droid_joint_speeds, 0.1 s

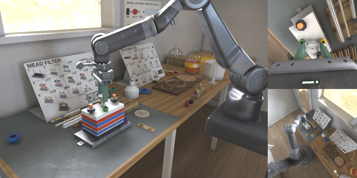R joints -48 51 61 0 68 163, 523 417 170, 0 0 -100, 91 -42 0, 44. Torso joints 445. Base. Camera -84 972 522, 58 -73 -36, -78 -63 3

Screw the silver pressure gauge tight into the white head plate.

[0.00, 0.00, 0.00, 0.00, 0.00, 0.00, 0.58, 0.000, 0.000, 0.000, 0.00]
